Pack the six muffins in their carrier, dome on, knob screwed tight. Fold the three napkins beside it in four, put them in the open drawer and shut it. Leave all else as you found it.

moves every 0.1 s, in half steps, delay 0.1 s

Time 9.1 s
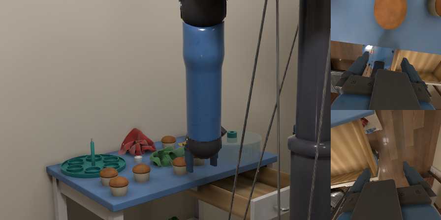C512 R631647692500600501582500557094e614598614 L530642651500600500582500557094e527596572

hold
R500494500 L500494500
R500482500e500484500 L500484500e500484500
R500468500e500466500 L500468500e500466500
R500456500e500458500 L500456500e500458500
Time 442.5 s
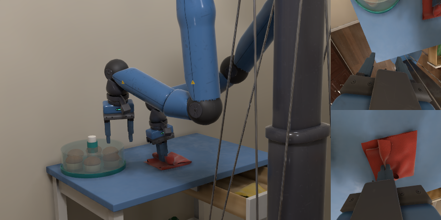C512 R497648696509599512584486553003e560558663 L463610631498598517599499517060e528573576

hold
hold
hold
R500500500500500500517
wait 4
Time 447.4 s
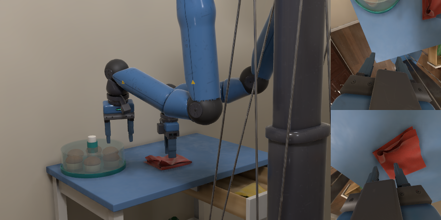C512 R505642690499600502471498596045e577567657 L463610631498598517599499517060e528573576

R514506504501470502500
R513506502500472500500
R510506502502478499500
R507504502502486499500
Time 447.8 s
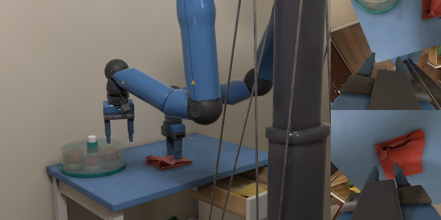C512 R508643691498600503450497587045e580568657 L463610631498598517599499517060e528573576

R503502500500494500500
hold
hold
R500514500
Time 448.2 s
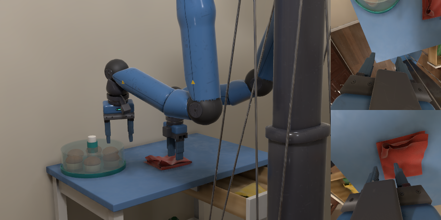C512 R508644691498600503447496584045e580568657 L463610631498598517599499517060e528573576

R501530502
R500530503
R498522501
hold
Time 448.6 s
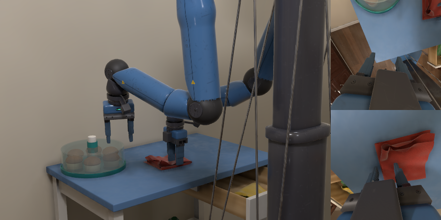C512 R508650692498600503447496585045e578568658 L463610631498598517599499517060e528573576

R500502500
hold
hold
R500504500
R500508500
